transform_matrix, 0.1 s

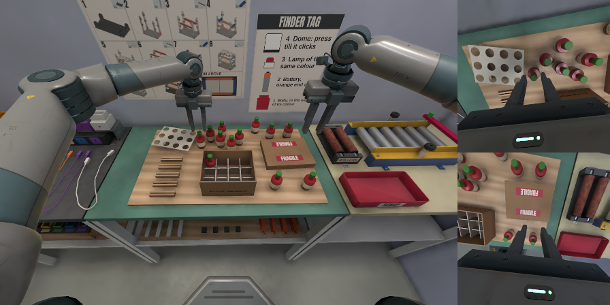R 600 -289 212, 0 0 -100, 0 -100 0, 38. L 719 128 119, 0 1 -100, 1 -100 -1, 38. Base. Head 0 48. Camera 136 -1 609, 67 0 -74, 0 -100 0
right matrix: 1.000 0.003 -0.004 0.600 0.003 -1.000 0.000 -0.289 -0.004 0.000 -1.000 0.212; gripper: 0.038
left matrix: 1.000 0.006 0.000 0.719 0.006 -1.000 0.005 0.128 0.000 -0.005 -1.000 0.119; gripper: 0.038
base: 0.000 0.000 0.000
head: 0.000 0.833

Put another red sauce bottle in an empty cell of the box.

right matrix: 1.000 0.001 -0.005 0.600 0.001 -1.000 0.000 -0.289 -0.005 0.000 -1.000 0.212
left matrix: 1.000 0.007 0.001 0.714 0.007 -1.000 0.004 0.128 0.001 -0.004 -1.000 0.101
